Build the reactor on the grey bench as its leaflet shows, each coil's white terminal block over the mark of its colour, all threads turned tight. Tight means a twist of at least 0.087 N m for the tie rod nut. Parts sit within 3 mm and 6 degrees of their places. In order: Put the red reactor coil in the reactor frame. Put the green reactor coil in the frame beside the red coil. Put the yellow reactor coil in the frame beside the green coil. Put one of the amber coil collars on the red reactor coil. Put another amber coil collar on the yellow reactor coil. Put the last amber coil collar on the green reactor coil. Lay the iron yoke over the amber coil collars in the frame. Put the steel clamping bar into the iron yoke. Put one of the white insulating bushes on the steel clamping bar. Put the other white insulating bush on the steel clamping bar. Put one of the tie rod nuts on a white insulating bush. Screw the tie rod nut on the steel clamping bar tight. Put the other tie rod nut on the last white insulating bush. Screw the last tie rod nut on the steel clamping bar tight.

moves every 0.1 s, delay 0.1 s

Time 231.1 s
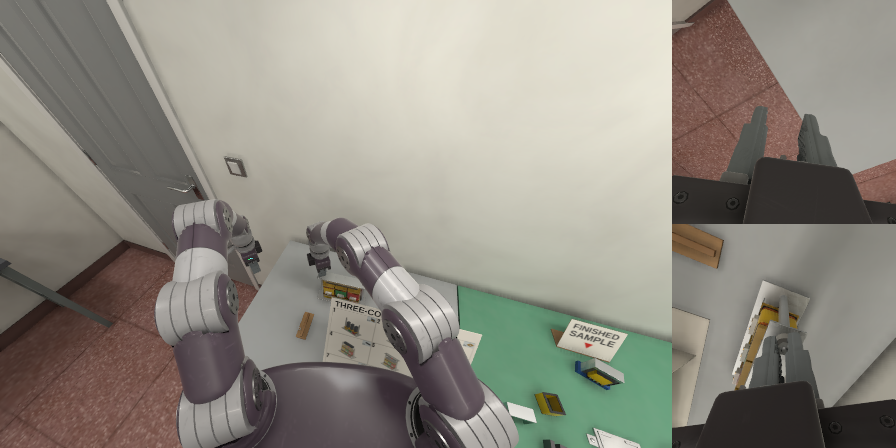C546 R490691371500600500490500599009e516592322 L424689374500600500552500414031e438581328

R501498500500556501500
R501498500500556501500
R501498500500556500500
R501498500500556500500
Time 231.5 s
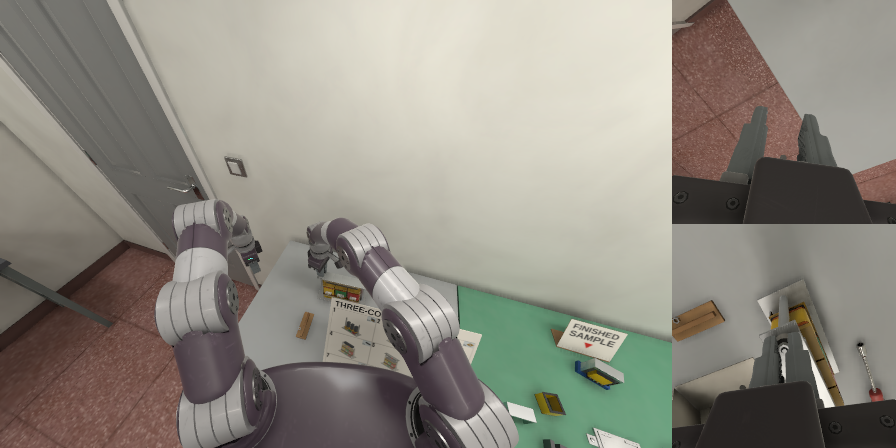C546 R490691372500600500565500576009e516593322 L424689375500600500552500414031e438581329

R501498500501556500500
R501498500501555500500
R501498500501555500500
R501498500500555500500
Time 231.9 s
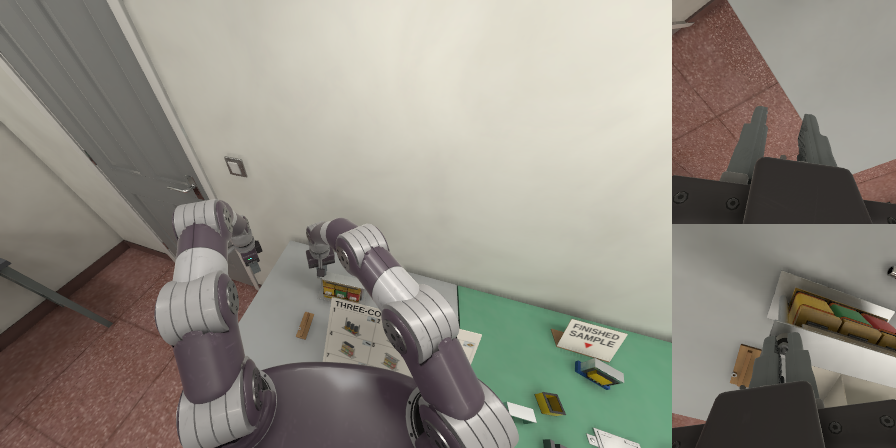C546 R490691371500600500599500516009e516592322 L424689375500600500552500414031e439581329

R501498500501556500500
R502498500501556500500
R502498500501555500500
R502498500500555500500
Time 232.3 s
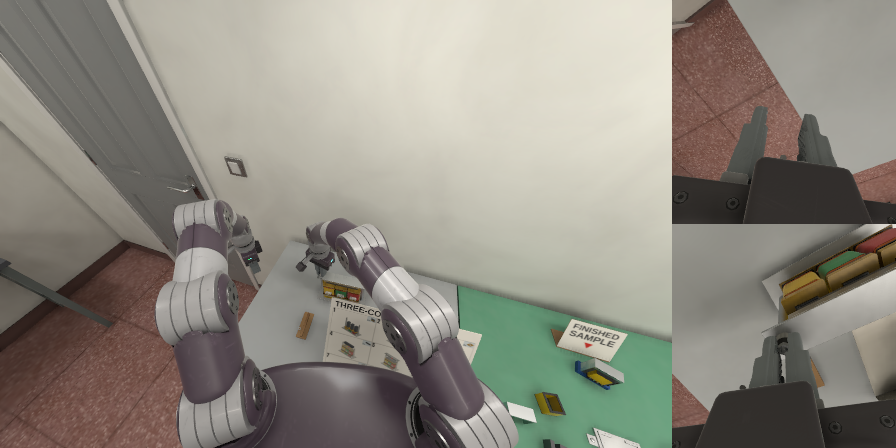C546 R490691371501600500574500433009e516593322 L424689375500600500552500414031e439581328

R502498500500556500500
R502498500501556500500
R502498500501556500500
R502498500500556500500
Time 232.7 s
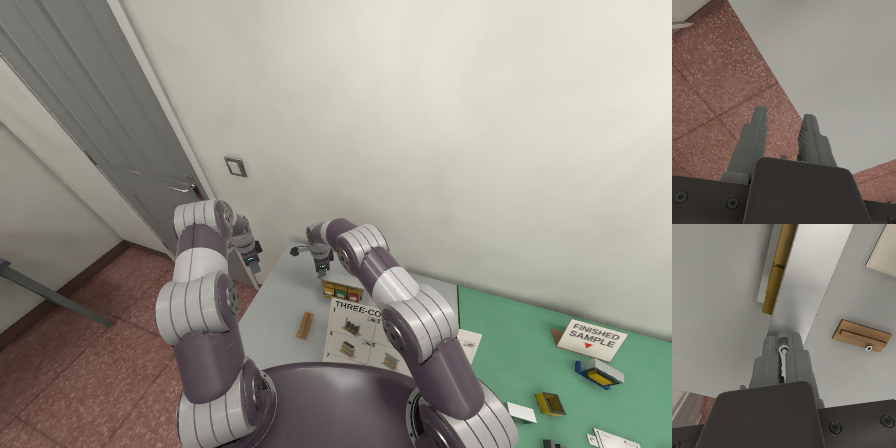C546 R490691371500600500503500400009e516593322 L424689375500600500552500414031e439581328

R502498500500557500500
R502498499501556500500
R502498499501551499510
R502498499500533499507
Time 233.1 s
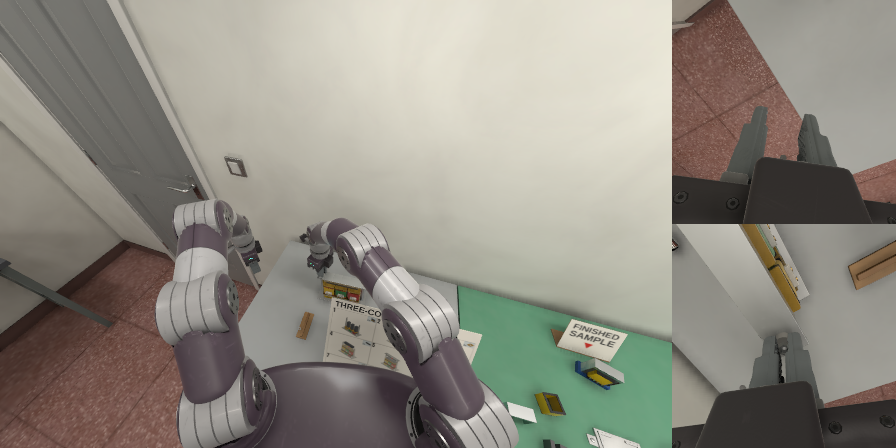C546 R490691372500600500431500428019e516592322 L424689374500600500552500414031e439580328

R502499499500510500500
R501499499500480500500
R501499498500457500500
R500499498500446500500
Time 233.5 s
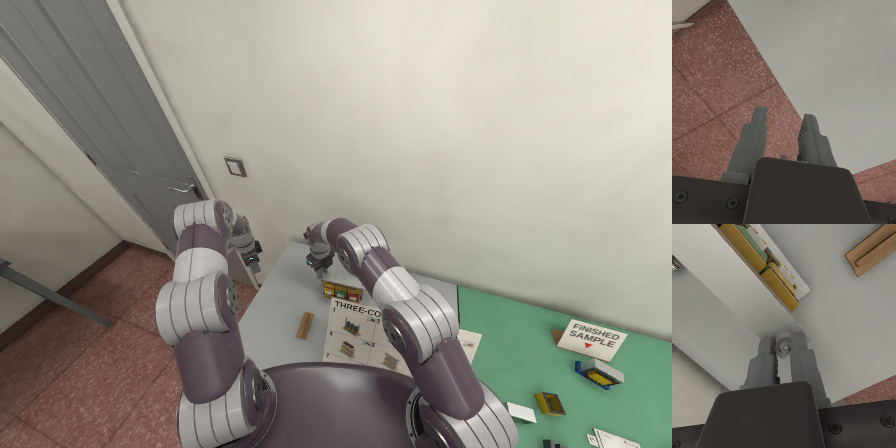C546 R490691372500600500445500416016e516592322 L424689374500600500552500414031e438581328

R501499499500444500500
R501499499500444500500
R501499499500443500500
R501499499500445500500
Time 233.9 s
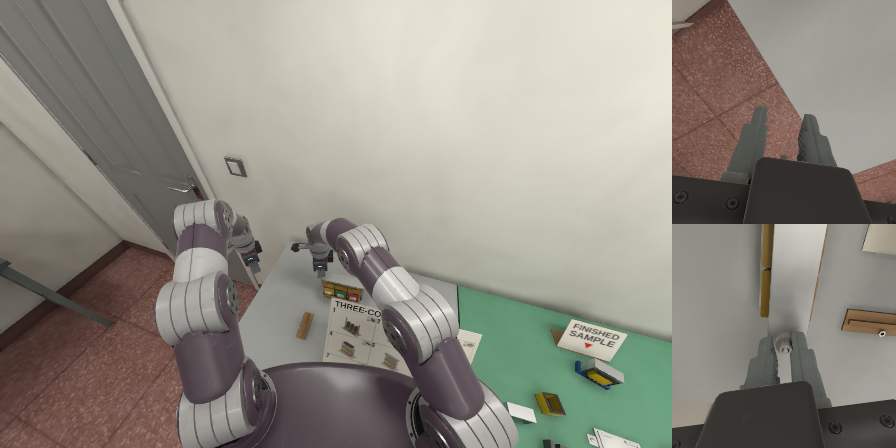C546 R490691372501600500523500403016e516592322 L424689374500600500552500414031e438581328

R501499499500445500500
R501499499500444500500
R501499499500444500500
R501499499500443500500
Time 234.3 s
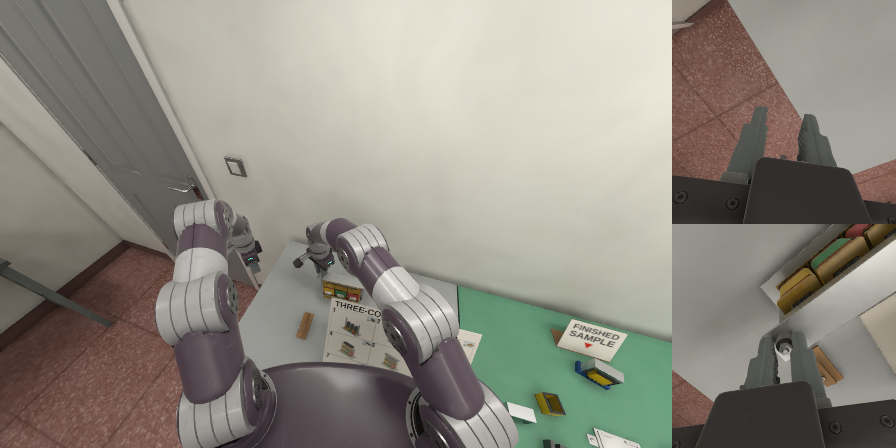C546 R490691372500600501586500449016e516592322 L424689374500600500552500414031e438581328

R501499498500445500500
R501499498500445500500
R501499499500443500500
R501499499500444500500
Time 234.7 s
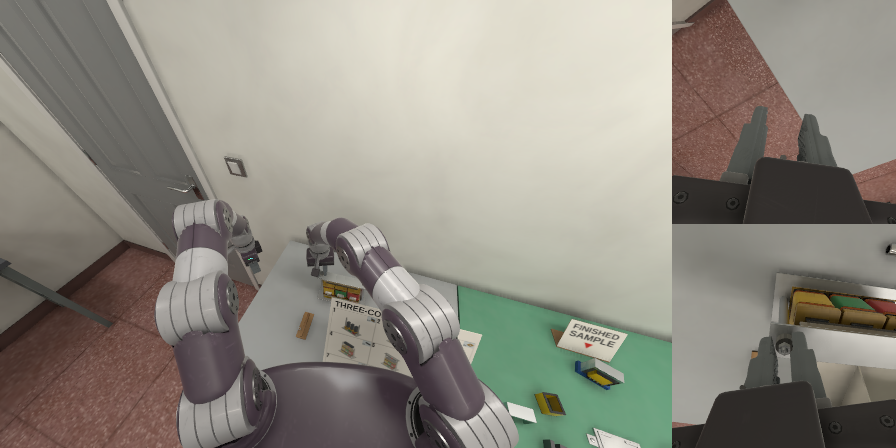C546 R490691372500600501599500517016e516592322 L424689374500600500552500414031e438581328

R501499499500445500500
R501499499500445500500
R501499499500444500500
R501499499500444500500
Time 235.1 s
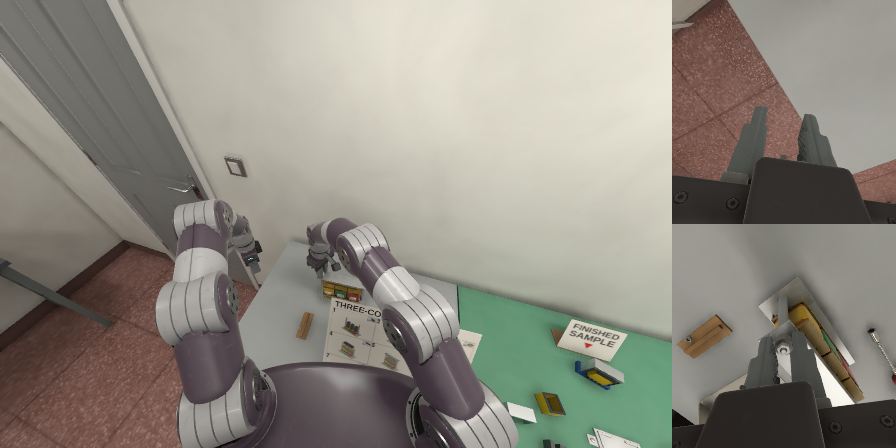C546 R490691372500600500556500583016e516592322 L424689374500600500552500414031e438581328

R501499499500445500500
R501499499501444500500
R501499498501444500500
R501499498500443500500
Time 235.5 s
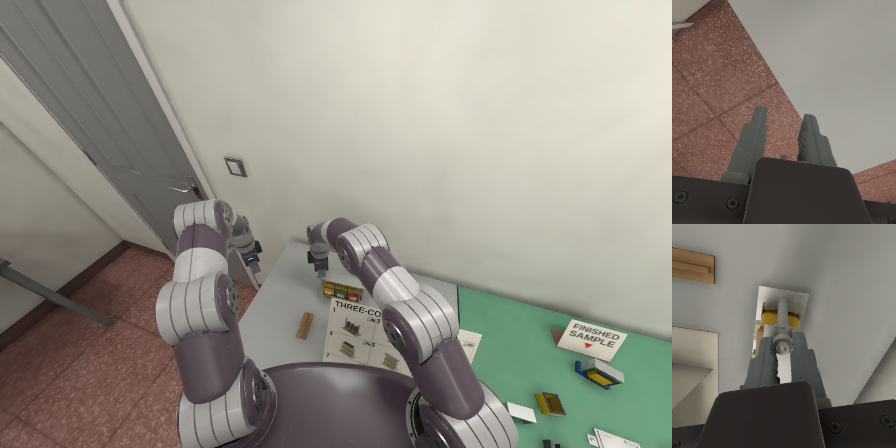C546 R490691372500600500480500598016e516593322 L424689374500600500552500414031e438581328

R501499499500444500500
R501499499500444500500
R501499499501448500500
R501499499501467500500
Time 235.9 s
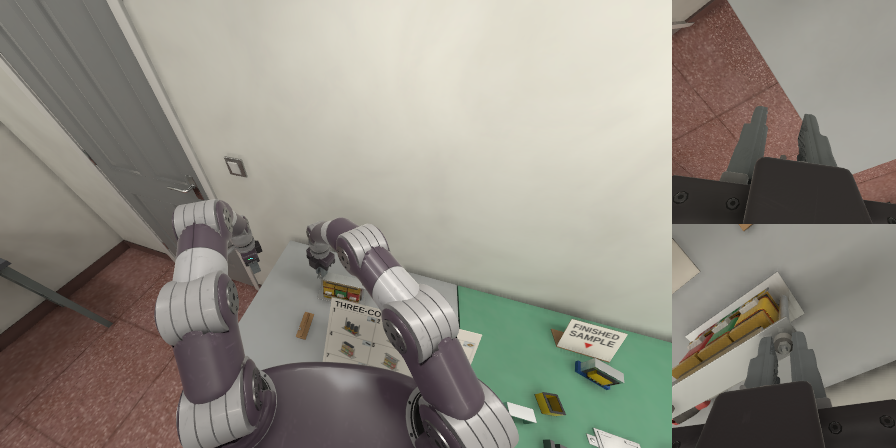C546 R490691371500600499415500553016e516593322 L424689374500600500552500414031e438581328

R501499499500487500500
R501499499500498500500
R501499499500500500484
hold
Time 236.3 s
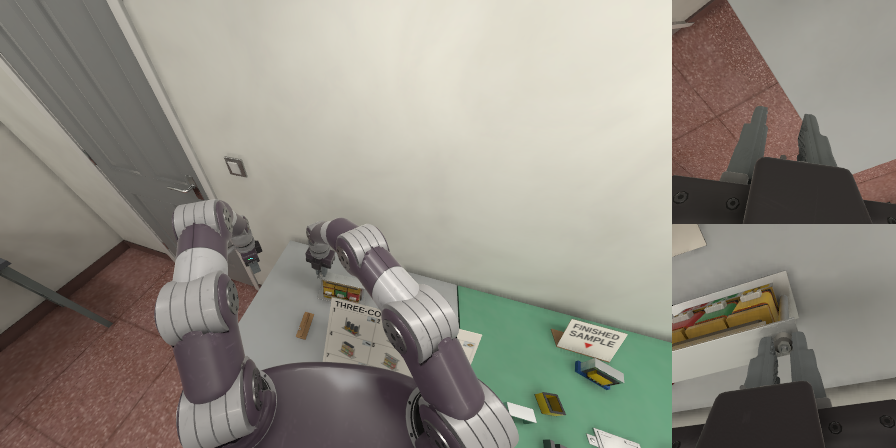C546 R490691372500600500406500535014e516593322 L424689374500600500552500414031e438581328

hold
hold
hold
hold
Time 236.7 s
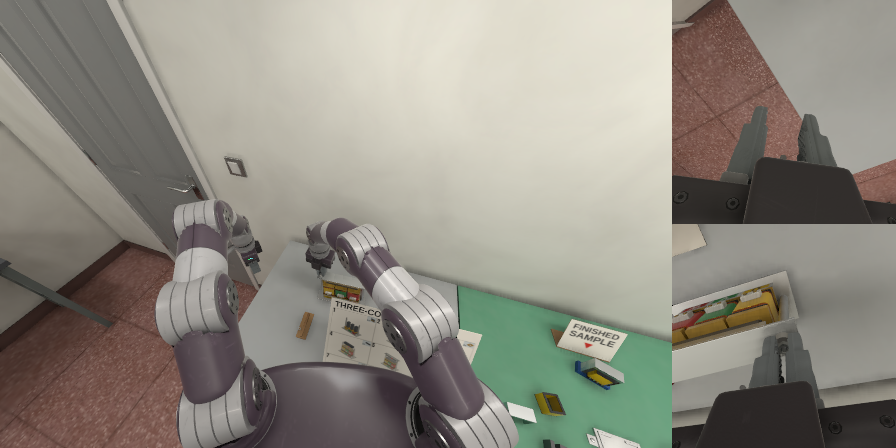C546 R490691372500600500406500535009e516593322 L424689374500600500552500414031e438581328

hold
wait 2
R501499498
hold
hold
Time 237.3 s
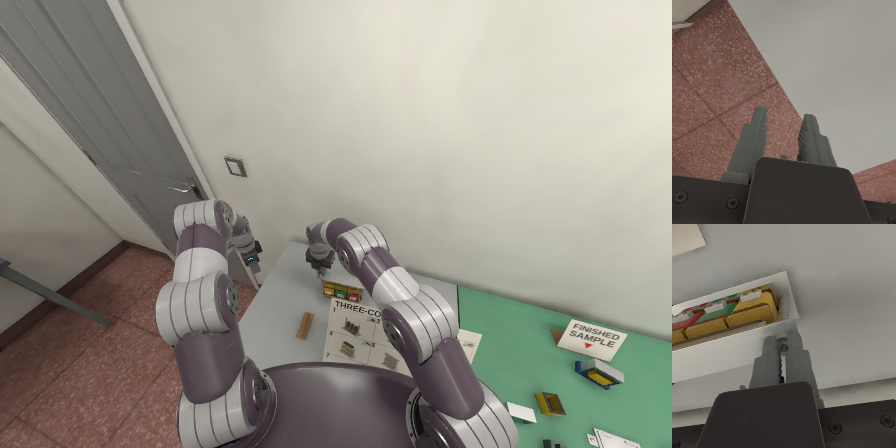C546 R490691372500600500406500535009e516593322 L424689374500600500552500414031e438581328

R501499498500522501500
R501499498500545501500
R501499498500556500500
R501499498500556500500
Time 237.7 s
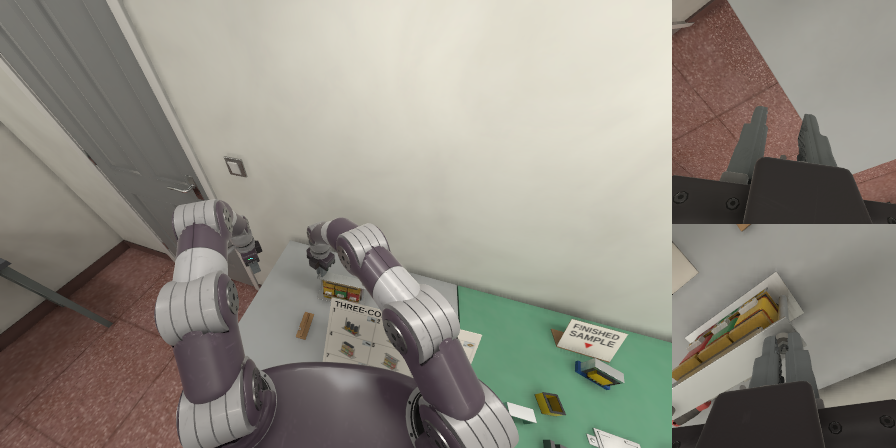C546 R490691371500600500435500576009e516592322 L424689374500600500552500414031e438580328

R501499499499556500500
R501499499499556500500
R501499499500556500500
R501500499500556500500
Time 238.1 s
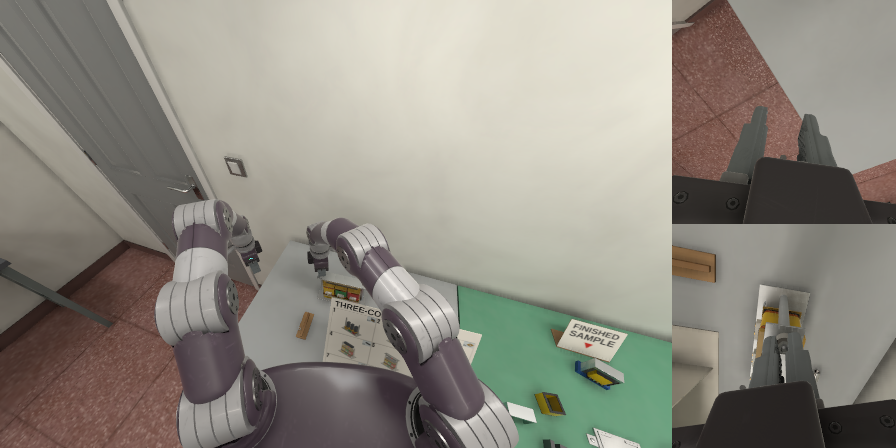C546 R490691371500600500500500600009e516592322 L424689374500600500552500414031e438581328

R501499499500556500500
R501499500500556500500
R501499500500556500500
R501499500501556501500
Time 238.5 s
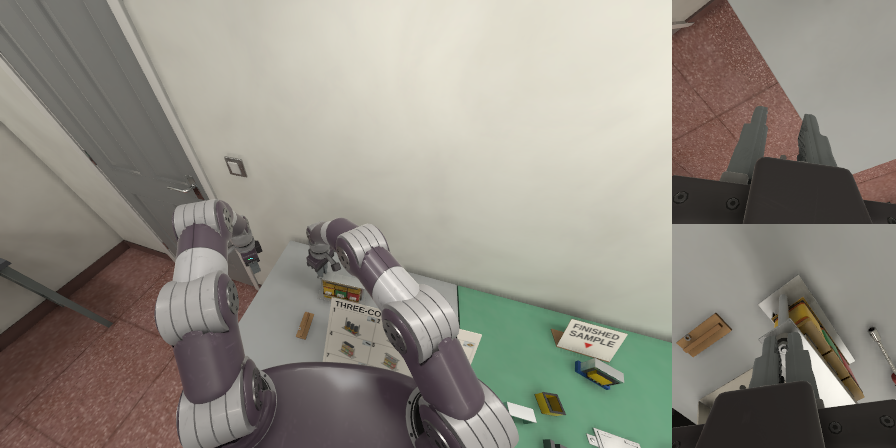C546 R490691371501600500572500569009e516593322 L424689375500600500552500414031e438581329

R501499500501556501500
R501499500501557500500
R502499500500556500500
R502499500500555500500
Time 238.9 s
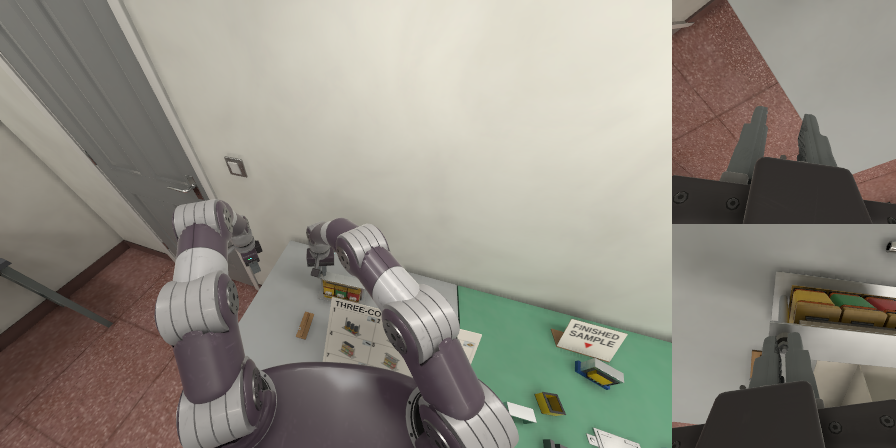C546 R490691371500600500600500495009e516592322 L424689375500600500552500414031e439581329

R502499500500555500500
R502499500501556500500
R502499500501556500500
R502499500501555500500
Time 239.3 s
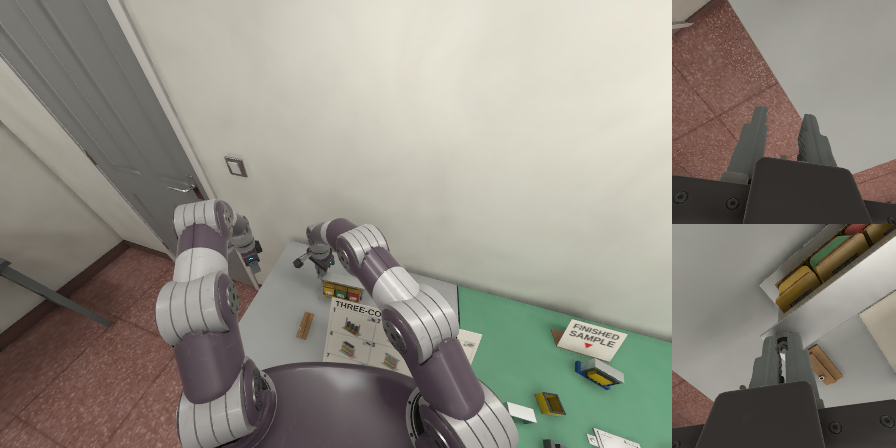C546 R490691371500600500566500425009e516593322 L424689375500600500552500414031e439581329

R503499500500555500500
R503499500500556500500
R503499499500557500500
R503500499500557499500
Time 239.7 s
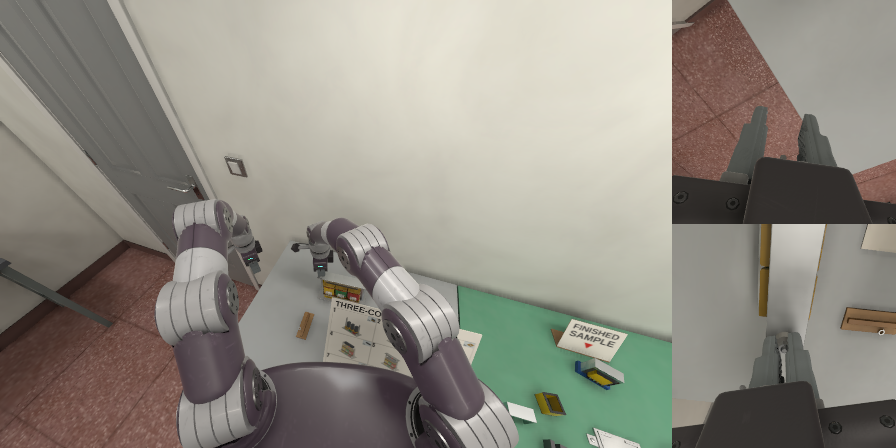C546 R490691372500600500482500402009e517593322 L424689375500600500552500414031e439581328

R503499499500556499500
R503499499500552499510
R503499499500533500507
R503499499500513500500
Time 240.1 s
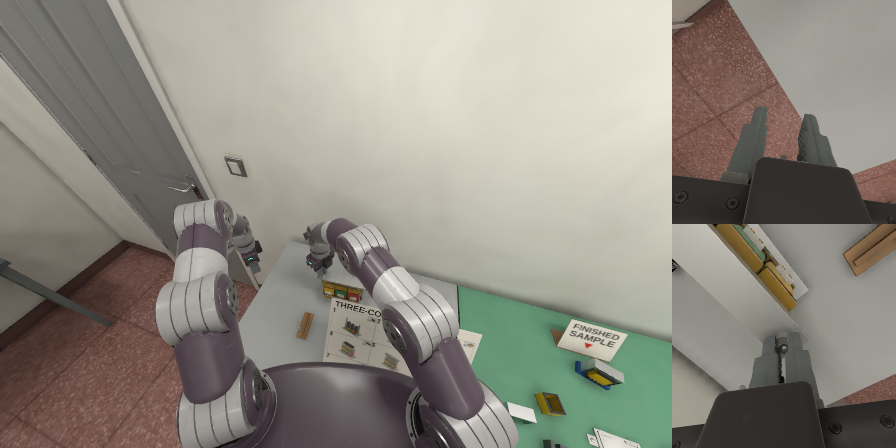C546 R490691372500600500426500433019e517593322 L424689374500600500552500414031e439580328

R501499498
R500499498500496499500
R500499499500477499500
R501499499501457500500
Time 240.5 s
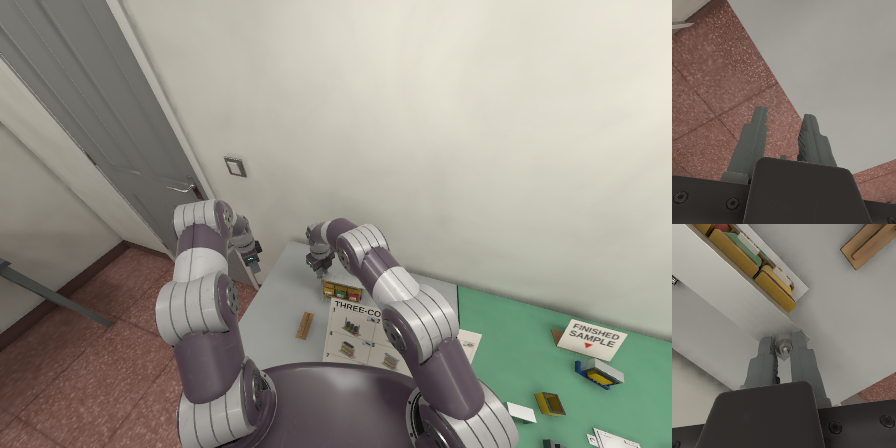C546 R490691371500600499426500433016e516593322 L424689374500600500552500414031e438581328

R501499499500446501500
R501499499500444500500
R501499499500444500500
R501499499500444500500
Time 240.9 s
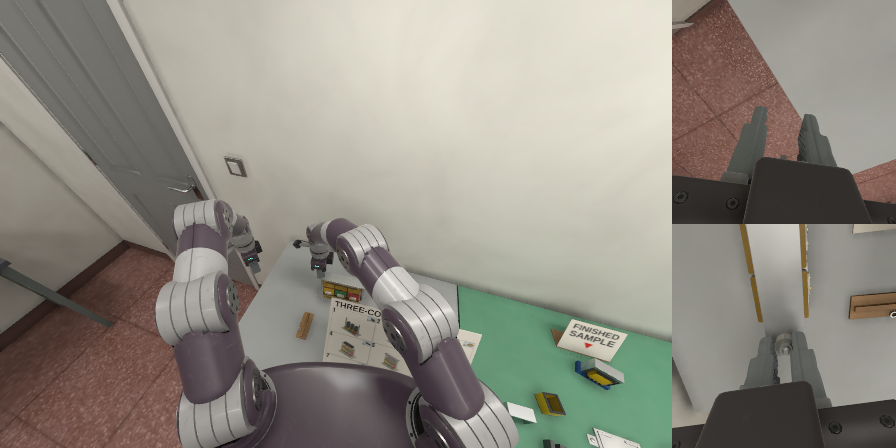C546 R490691372501600500493500400016e516593322 L424689374500600500552500414031e438581328

R501499499500445500500
R501499499500445500500
R501499498500444500500
R501499498500444500500
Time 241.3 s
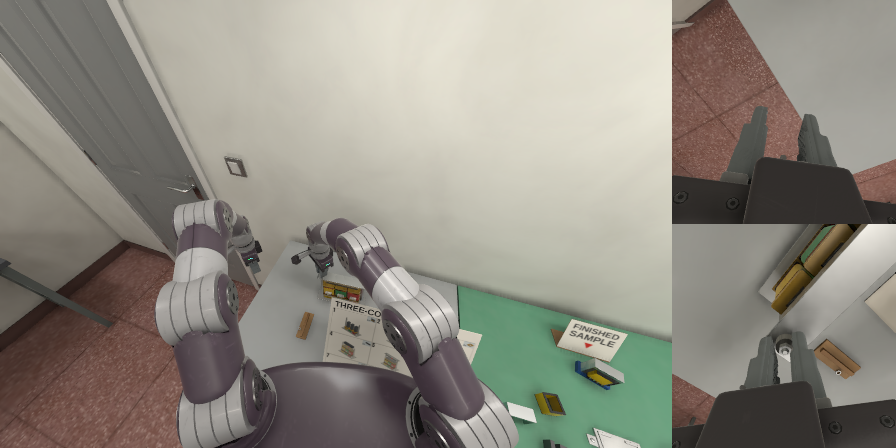C546 R490691372501600500574500432016e516593322 L424689374500600500552500414031e438581328

R501499499500444500500
R501499499500444500500
R501499499500443500500
R501499499500444500500
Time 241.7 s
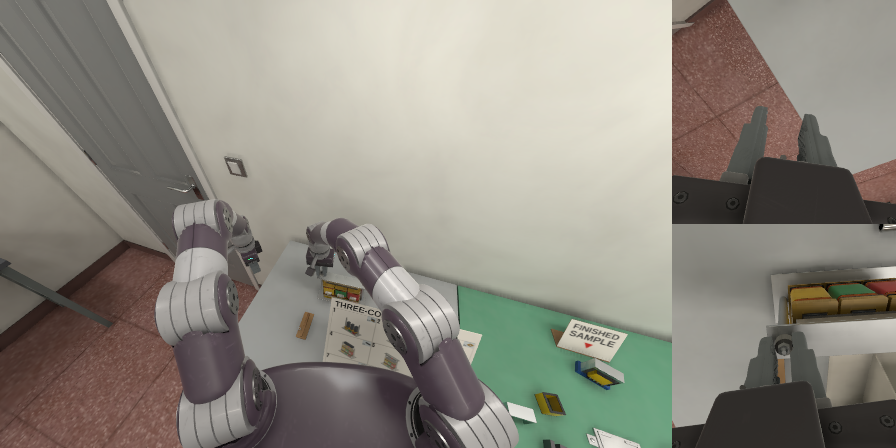C546 R490691371500600500600500507016e516592322 L424689374500600500552500414031e438581328

R501499499500444500500
R501499499500445500500
R501499499500444500500
R501499499500445500500
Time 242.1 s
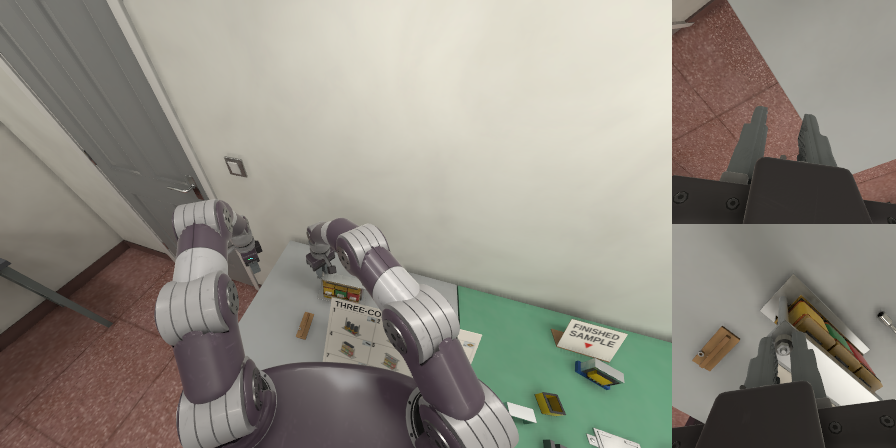C546 R490691372500600500572500570016e516592322 L424689374500600500552500414031e438581328

R501499498500444500500
R501499498500444500500
R501499499500444500500
R501499499501444500500
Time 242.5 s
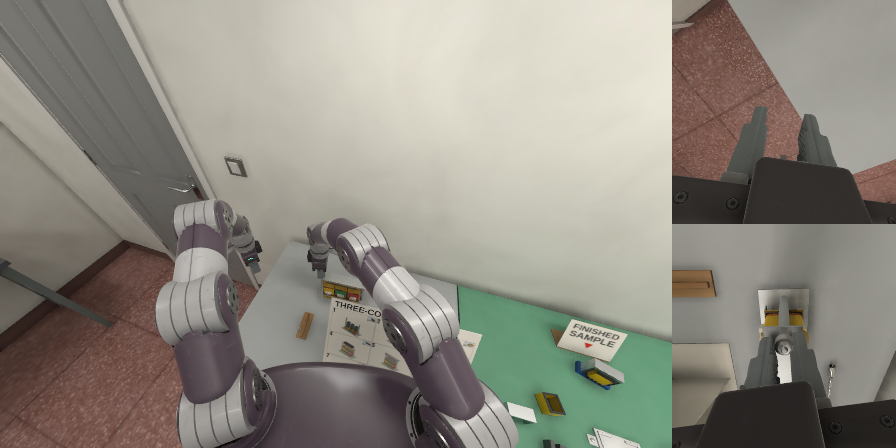C546 R490691371500600500490500599016e516593322 L424689374500600500552500414031e438581328

R501499499501444500500
R501499499500444500500
R501499499500445500500
R501499499500447500500
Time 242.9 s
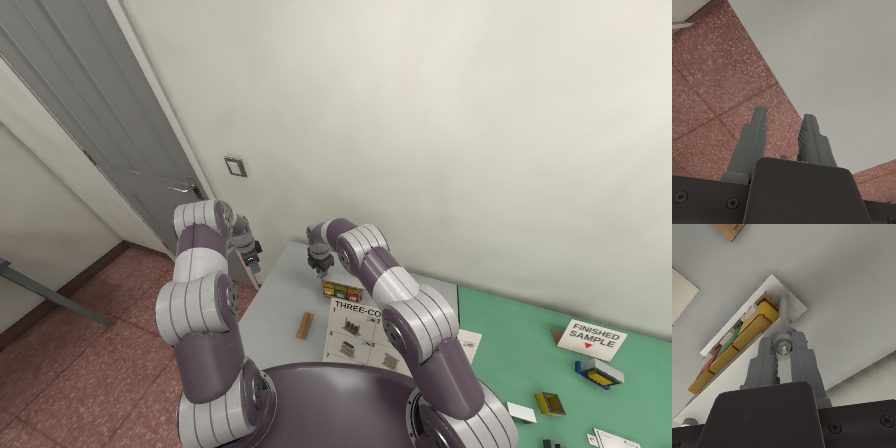C546 R490691372500600500427500569016e516593322 L424689374500600500552500414031e438581328

R501499499500467500500
R501499499500488500500
hold
R501499499501500501484
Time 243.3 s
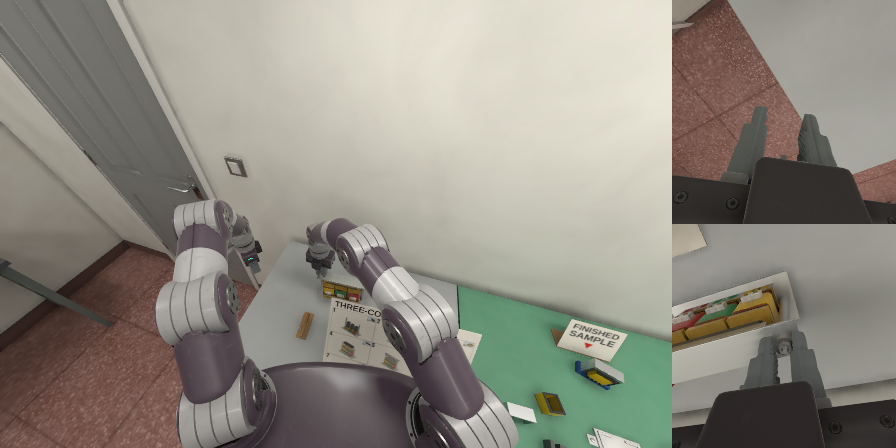C546 R490691372500600499406501535016e516593322 L424689374500600500552500414031e438581328

hold
R501499498500500500500
hold
hold
